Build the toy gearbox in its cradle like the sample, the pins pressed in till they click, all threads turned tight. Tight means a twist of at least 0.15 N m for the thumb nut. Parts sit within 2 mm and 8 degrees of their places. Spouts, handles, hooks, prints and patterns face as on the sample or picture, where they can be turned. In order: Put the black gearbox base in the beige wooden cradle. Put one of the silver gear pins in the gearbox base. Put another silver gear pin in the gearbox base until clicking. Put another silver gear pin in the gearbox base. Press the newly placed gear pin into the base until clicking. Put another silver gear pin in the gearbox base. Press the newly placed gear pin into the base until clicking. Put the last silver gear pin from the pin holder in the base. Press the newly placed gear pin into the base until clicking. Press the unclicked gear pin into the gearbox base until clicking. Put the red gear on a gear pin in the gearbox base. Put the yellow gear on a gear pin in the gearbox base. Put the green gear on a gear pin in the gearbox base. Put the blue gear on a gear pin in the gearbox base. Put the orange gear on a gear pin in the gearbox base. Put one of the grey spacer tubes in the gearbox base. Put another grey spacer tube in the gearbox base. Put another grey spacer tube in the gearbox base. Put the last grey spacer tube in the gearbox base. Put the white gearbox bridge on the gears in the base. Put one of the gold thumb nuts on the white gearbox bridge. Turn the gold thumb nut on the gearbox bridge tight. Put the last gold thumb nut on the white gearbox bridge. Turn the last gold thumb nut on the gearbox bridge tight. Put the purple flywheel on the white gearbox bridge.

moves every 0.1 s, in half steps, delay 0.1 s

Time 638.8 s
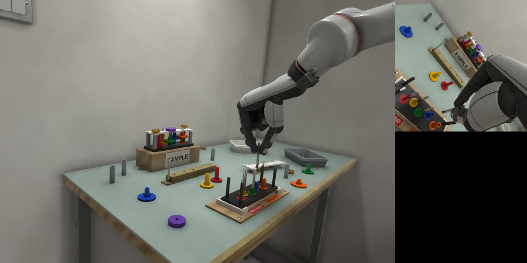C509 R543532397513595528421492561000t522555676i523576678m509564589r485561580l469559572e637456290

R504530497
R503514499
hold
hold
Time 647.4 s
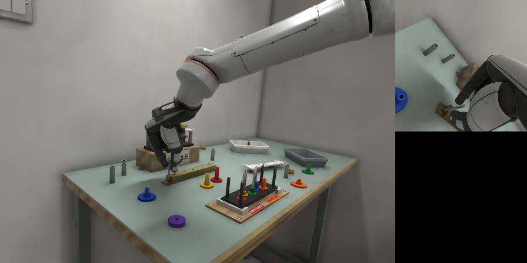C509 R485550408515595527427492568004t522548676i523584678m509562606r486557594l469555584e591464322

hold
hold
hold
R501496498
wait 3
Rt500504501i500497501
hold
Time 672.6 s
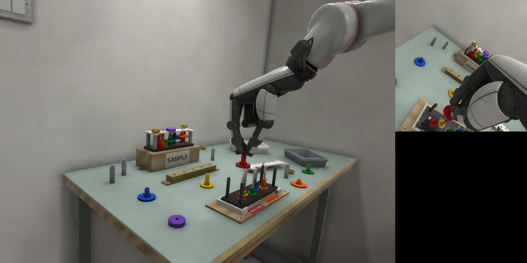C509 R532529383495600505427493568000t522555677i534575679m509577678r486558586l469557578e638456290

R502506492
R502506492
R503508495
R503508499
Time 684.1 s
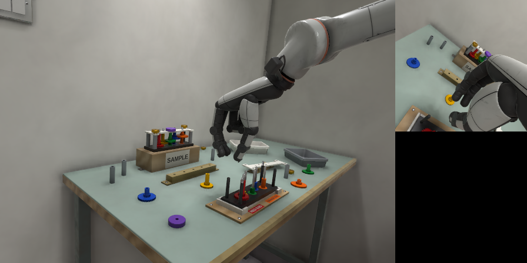C509 R524534393496600506427493568020t521546677i533587678m509587678r486557594l469555584e628455300

R461518561
R475518541
R489520523
R497518510
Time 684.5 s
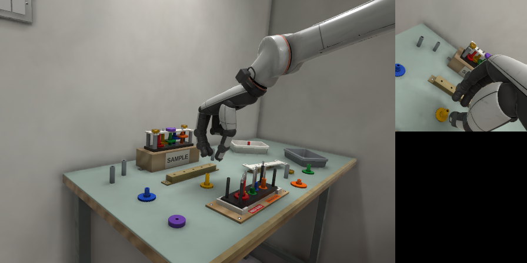C509 R515539407496600504427494568020t521546677i533587678m509587678r486557594l469555584e616455312

hold
hold
R501496498
R501498498500500500500
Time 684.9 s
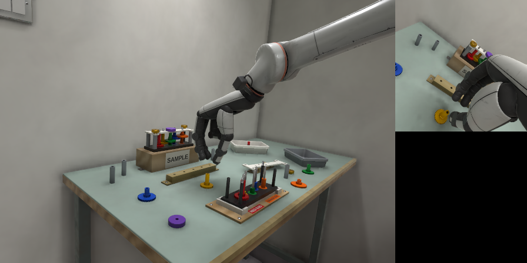C509 R514542408495600505427493568020t521546677i533587678m509587678r486557594l469555584e615456313

hold
hold
R501514498
R501530498
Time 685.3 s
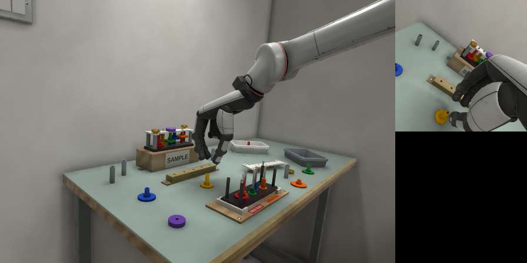C509 R514542408495600505427493568020t521546677i533587678m509587678r486557594l469555584e615456313

R501544498
R501544498
R502538496
R504528497
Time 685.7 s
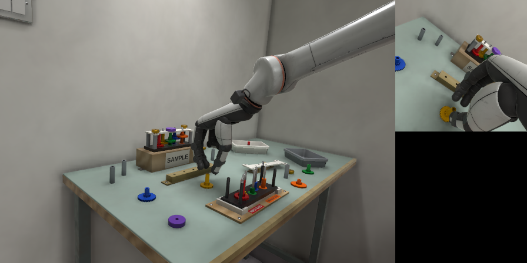C509 R513550408495600505427493568020t521546677i533587678m509587678r486557594l469555584e613456315

R503512499
hold
hold
hold
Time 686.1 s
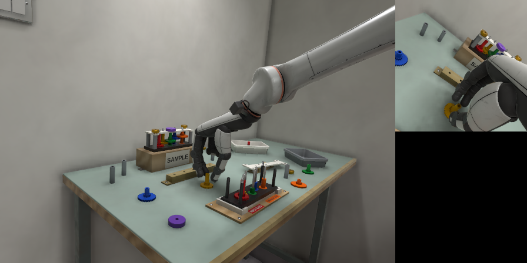C509 R514554408495600505427493568020t521546677i533587678m509587678r486557594l469555584e612456316

hold
Rt500504500i500497500m500497500
Rt500506500i500495500m500495500
Rt500506500i500495500m500494500
Rt500506500i500494500m500494500
Rt500506500i500494500m500494500
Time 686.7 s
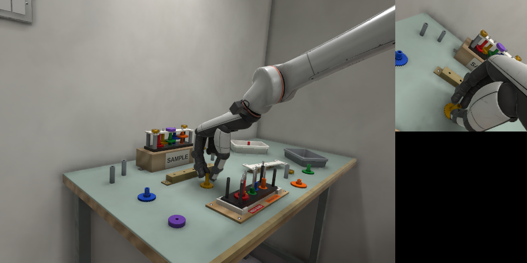C509 R513554407495600505427493568009t521552677i534582678m509582678r486557594l469555584e613456316

Rt500506500i500494500m500494500
Rt500501499m500499499
Rt500504498i499498499m500498498r500500498l501501499
R503496499r500500496l501501497
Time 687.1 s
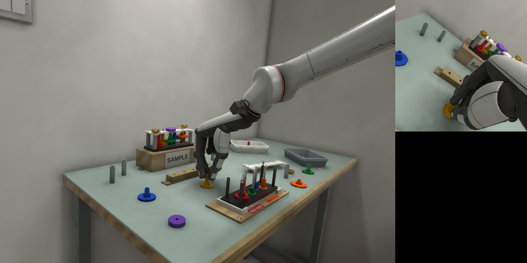C509 R514554407495600505427493568002t521554677i534577679m509578678r486557594l469555584e613456316

R503482499t500506499i500498499m500497499r500500496l501501496
R504464497r500500496
R513444486r500501497l500501497
R527434473
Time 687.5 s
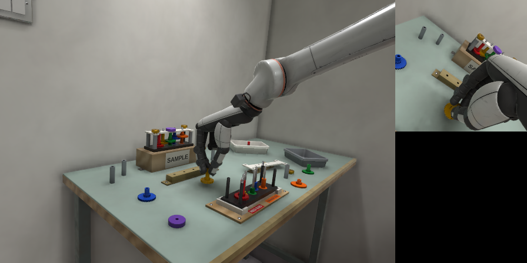C509 R514549407495600505427493568000t521556677i534577678m509578678r486557589l470556580e614456314

R543432459i499498499r500502498
R554438449
R560442445498500499500
R557448448
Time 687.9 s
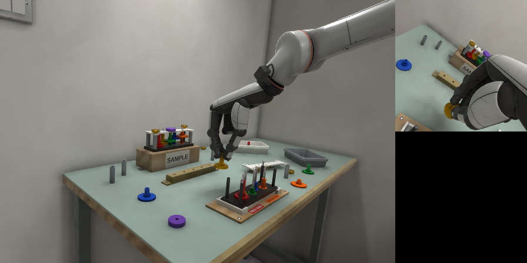C509 R524535398494600506427492568000t521556677i534577678m509578678r486559587l469557578e624455303

R548456452
R540468459
R529492472
R522514482
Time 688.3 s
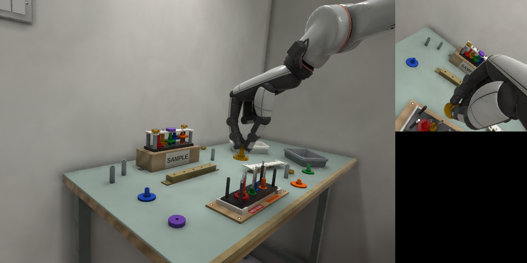C509 R533527389494600506427492568000t521556677i534577678m509578678r486559587l469557578e635456292

R512526490
R504524495
R503514499
hold
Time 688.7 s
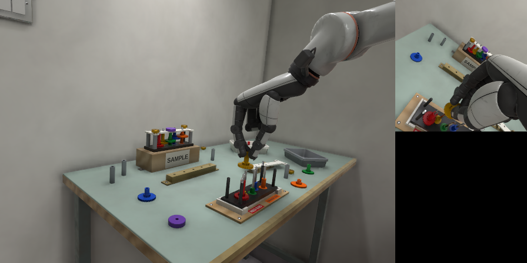C509 R535532387495600505427493568000t521556677i534577678m509578678r486559587l469557578e637456289

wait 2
R501502498
R502506496
R502508496
R501506498
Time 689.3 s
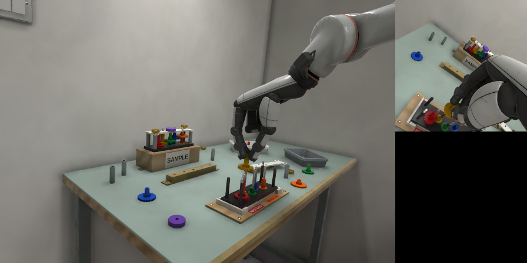C509 R536533386495600505427493568000t521556677i534577678m509578678r486559587l469557578e637456290

R502506501
R502508501
R502508501
R502508501
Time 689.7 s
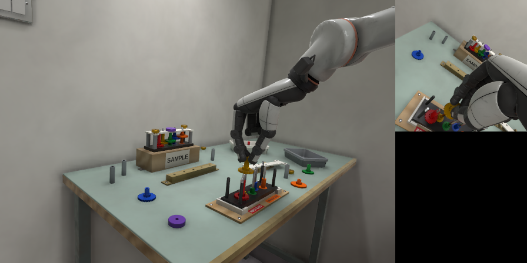C509 R536534386495600505427493568000t521556677i534577678m509578678r486559587l469557578e637456290

R502510501
R501510498
R501510498
R502510501
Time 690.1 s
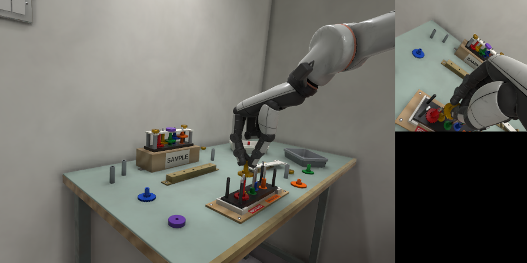C509 R535537386495600505427493568000t521556677i534577678m509578678r486559587l469557578e636456290

R502510501
R502510501
R501510498
R501510498
